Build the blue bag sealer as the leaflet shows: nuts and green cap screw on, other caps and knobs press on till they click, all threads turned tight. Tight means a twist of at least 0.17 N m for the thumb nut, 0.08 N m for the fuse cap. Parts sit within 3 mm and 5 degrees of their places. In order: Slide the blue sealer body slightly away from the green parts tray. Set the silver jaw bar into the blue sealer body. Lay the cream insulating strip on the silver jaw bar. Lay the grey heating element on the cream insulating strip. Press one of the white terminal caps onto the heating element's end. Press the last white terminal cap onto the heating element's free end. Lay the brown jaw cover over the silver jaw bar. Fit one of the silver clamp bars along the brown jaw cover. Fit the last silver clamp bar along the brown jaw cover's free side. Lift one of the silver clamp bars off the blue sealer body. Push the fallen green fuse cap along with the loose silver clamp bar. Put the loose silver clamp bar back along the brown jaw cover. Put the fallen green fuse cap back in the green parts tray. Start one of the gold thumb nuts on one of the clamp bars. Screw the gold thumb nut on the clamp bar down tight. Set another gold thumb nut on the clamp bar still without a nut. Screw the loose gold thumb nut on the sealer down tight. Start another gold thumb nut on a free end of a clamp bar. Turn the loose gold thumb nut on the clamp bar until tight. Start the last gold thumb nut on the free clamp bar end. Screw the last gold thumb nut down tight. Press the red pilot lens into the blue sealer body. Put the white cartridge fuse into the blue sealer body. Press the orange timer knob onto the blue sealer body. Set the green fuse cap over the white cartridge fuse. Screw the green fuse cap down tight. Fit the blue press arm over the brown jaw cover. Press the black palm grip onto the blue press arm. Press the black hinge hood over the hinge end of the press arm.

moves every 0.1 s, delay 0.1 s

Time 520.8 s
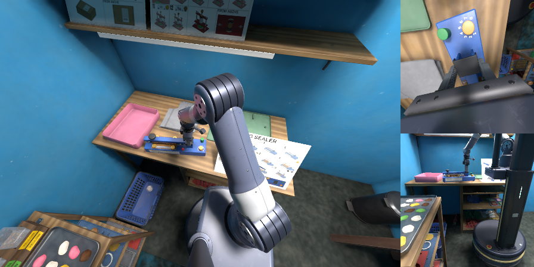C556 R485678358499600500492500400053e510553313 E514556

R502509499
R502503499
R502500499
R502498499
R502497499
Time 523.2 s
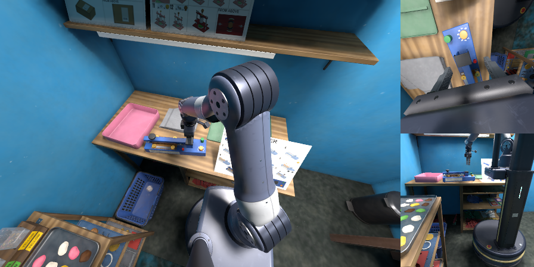C556 R490655349499600500492500400078e520537296 E514556

R510485484
R507489488
R505494493
R503497497
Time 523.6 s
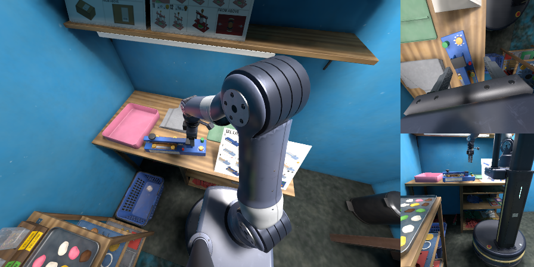C556 R492650344499600500492500400078e523533290 E514556

R501499499
hold
hold
hold
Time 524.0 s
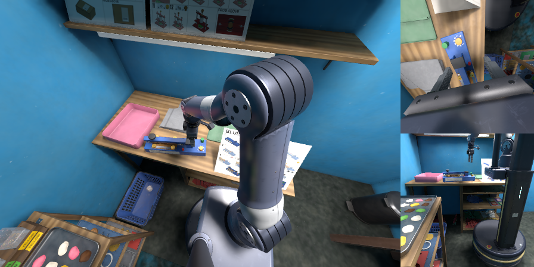C556 R493650344500600500492500400078e523533290 E514556

hold
hold
hold
hold
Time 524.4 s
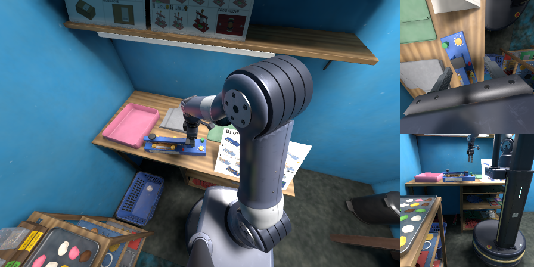C556 R492650344500600500492500400078e523533290 E514556

hold
hold
hold
hold
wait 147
done
